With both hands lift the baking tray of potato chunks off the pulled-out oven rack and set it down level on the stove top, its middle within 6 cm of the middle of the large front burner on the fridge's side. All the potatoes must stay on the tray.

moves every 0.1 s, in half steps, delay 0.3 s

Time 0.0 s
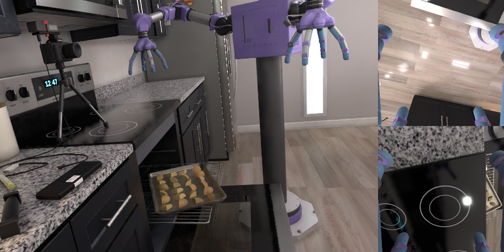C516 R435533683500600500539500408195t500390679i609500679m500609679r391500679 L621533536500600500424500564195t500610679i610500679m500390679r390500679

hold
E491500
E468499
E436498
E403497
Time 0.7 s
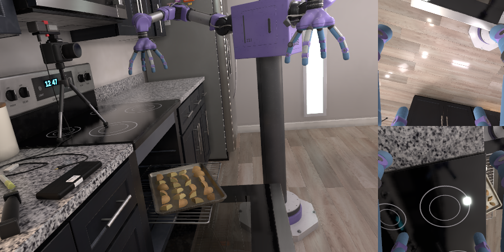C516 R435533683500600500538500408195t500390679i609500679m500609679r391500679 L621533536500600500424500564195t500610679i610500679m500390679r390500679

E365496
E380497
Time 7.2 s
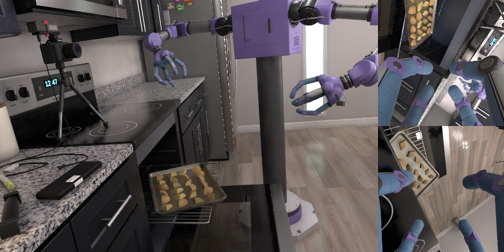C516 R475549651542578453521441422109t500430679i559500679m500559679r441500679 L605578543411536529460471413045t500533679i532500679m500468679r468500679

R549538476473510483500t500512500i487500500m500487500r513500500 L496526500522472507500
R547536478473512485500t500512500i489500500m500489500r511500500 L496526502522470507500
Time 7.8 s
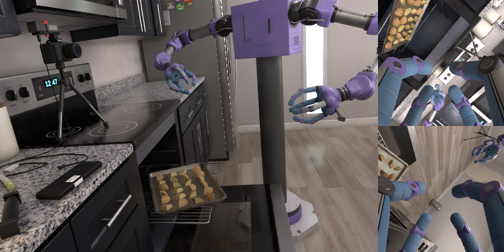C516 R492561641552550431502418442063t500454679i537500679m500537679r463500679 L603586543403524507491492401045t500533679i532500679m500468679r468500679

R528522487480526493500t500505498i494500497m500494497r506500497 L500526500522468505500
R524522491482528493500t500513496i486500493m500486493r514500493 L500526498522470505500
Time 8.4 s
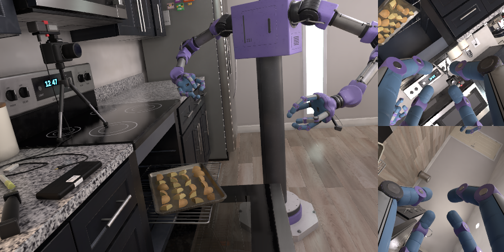C516 R502568635536524410481407468036t500470677i525500676m500525676r475500676 L603595542404519479524517405045t500533679i532500679m500468679r468500679

R500526510502534500500 L500528500524470503500
R496528512506536500500t500501500 L500528498526470505500
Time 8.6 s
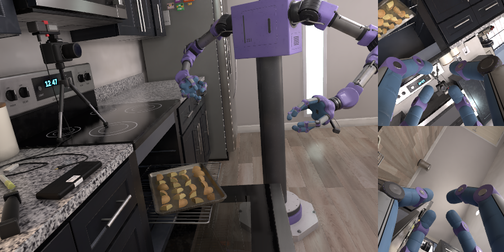C516 R503570635525519405476406475042t500467678i529500678m500529678r471500677 L603598542406519470534527410045t500533679i532500679m500468679r468500679

R495530516508534502500 L498530500526472505500
R495534520512532502500 L496532502526474505500
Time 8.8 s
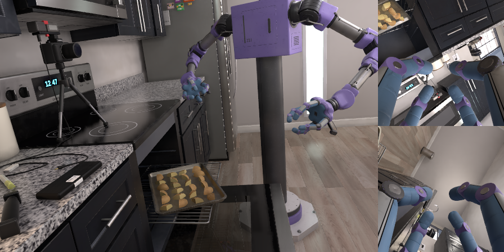C516 R503572635513517402473406480046t500467679i532500679m500532679r468500679 L603601542410520462543535417045t500533679i532500679m500468679r468500679

R495540522516532499500 L494532502528474505500
R495542524520530499500 L492532502530474505500
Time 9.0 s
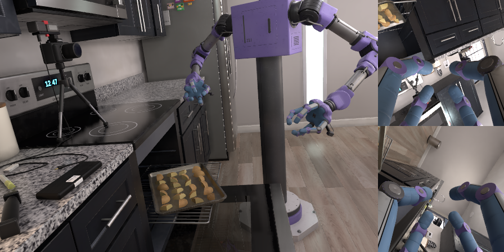C516 R503575636501518402471406482046t500467679i533500679m500533679r467500679 L603604541414523454551543426045t500533679i532500679m500468679r468500679

R495546524524526499500 L490532502528474505500
R499546522524520497500 L486532504526478505500
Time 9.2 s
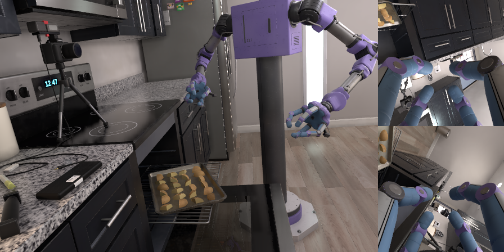C516 R502579638489522403470406482045t500468679i533500679m500533679r467500679 L603607541418526448557551435045t500533679i532500679m500468679r468500679

R501548520526518495500 L484532505526480507500
R501556518528514495500 L478534505528480507500
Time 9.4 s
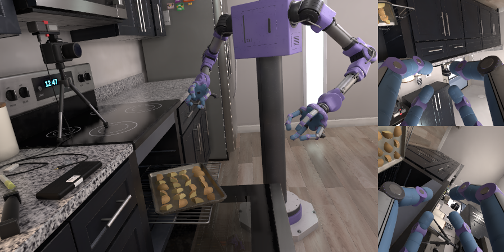C516 R501584641478528407467408480045t500468679i533500679m500533679r467500679 L603611541423530444561559447045t500533679i532500679m500468679r468500679

R500566514532512493500 L472536505532480507500
R500580506534506491500 L464538505532482509500
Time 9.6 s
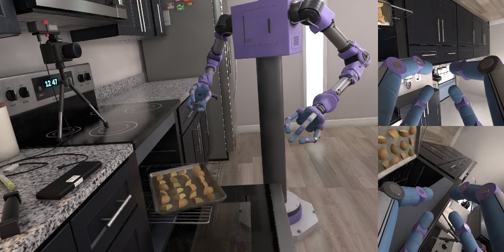C516 R500589644471536411465410475045t500468679i533500679m500533679r467500679 L601614541427533440564564458045t500533679i532500679m500468679r468500679

R500588492534502487500 L460540507532482511500
R495592478530498485500 L452542508534482511500
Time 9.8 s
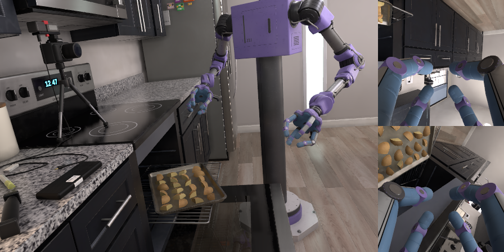C516 R500595646467545417462413468045t500468679i533500679m500533679r467500679 L599618542431537438565570470045t500533679i532500679m500468679r468500679

R493590466526496485500 L444542508534484511500
R491590456524494485500 L436544508536488511500
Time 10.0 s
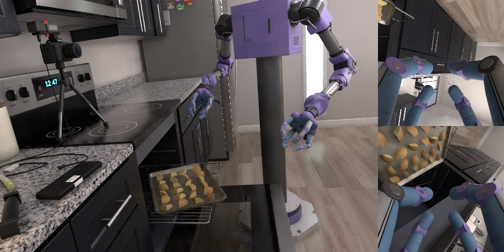C516 R500603647466555424458419460045t500468679i533500679m500533679r467500679 L596622542433542438564575483045t500533679i532500679m500468679r468500679

R486586448521494483500 L430544508536488513500
R484582440517494483500 L422546509536490513500
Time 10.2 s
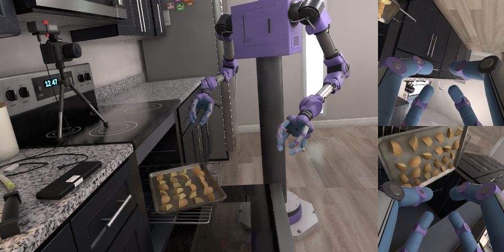C516 R500613645469565430454426451045t500468679i533500679m500533679r467500679 L591626543436547439561579496045t500533679i532500679m500468679r468500679

R484578436517494483500 L414548509536492513500
R486576432517494483500 L408548509536492513500
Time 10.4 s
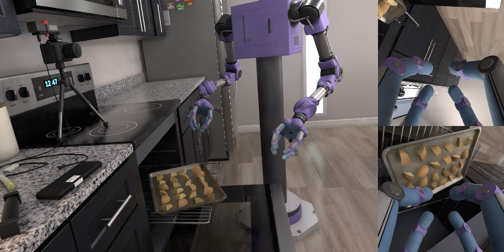C516 R499623641474572435452432445045t500468679i533500679m500533679r467500679 L584631544437552442558581509045t500533679i532500679m500468679r468500679

R484572431518494485500 L404548509536492511500
R484568429520494485500 L402548511538494511500
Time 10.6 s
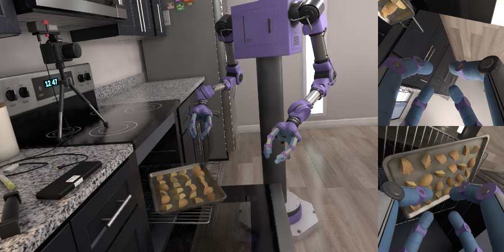C516 R498632635479577440449439439045t500468679i533500679m500533679r467500679 L576636545436556446553582523045t500533679i532500679m500468679r468500679

R483566423522494485500 L400550511538494509500
R483562419524494485500 L402552511538494507500
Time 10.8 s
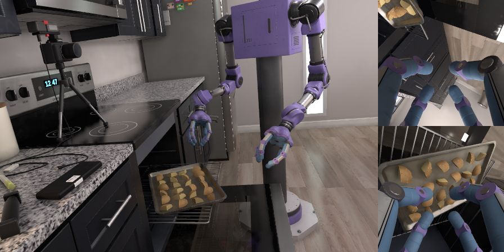C516 R496640628485582444447446435045t500468679i533500679m500533679r467500679 L567642546435559452548581535045t500533679i532500679m500468679r468500679

R483558419526496485500 L404552513536496505500
R483548425528496487500 L414552511536496503500
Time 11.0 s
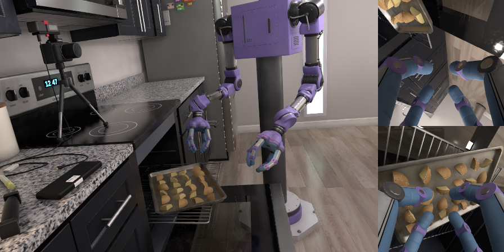C516 R495648621491586449446453430045t500468679i533500679m500533679r467500679 L556647548434562458543577546045t500533679i532500679m500468679r468500679

R484538433528496489500 L424550509534494501500
R484524450526496493500 L440546506530494499500
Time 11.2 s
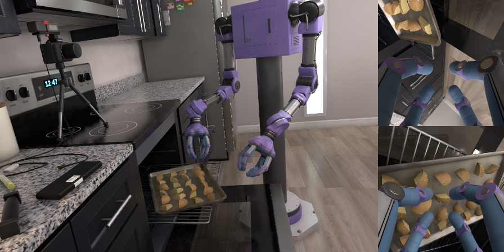C516 R493655612497590456446462425045t500468679i533500679m500533679r467500679 L545652549433566465540571558045t500533679i532500679m500468679r468500679

R489514462522498495500 L456540505524494497500
R491508478516498497500 L474528503518496495500
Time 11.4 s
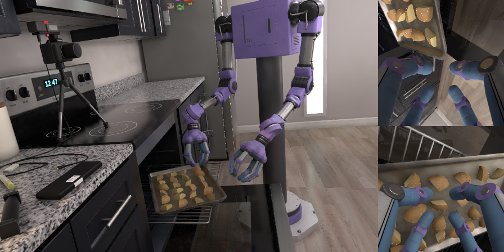C516 R492661604502594465445472421045t500468679i533500679m500533679r467500679 L536658551433569473538564567045t500533679i532500679m500468679r468500679

R494504486510498500500 L486518500512496498500
R498502496506500500500 L494508498
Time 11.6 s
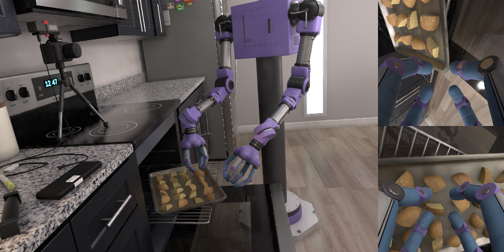C516 R490664599505596474446481418045t500468679i533500679m500533679r467500679 L529663552433571479536556575045t500533679i532500679m500468679r468500679

hold
hold
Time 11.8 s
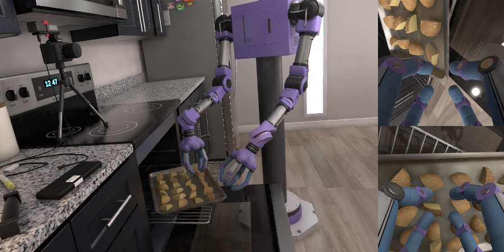C516 R489665596507598480446487417045t500468679i533500679m500533679r467500679 L526666553435574483536550579045t500533679i532500679m500468679r468500679

hold
L490522500
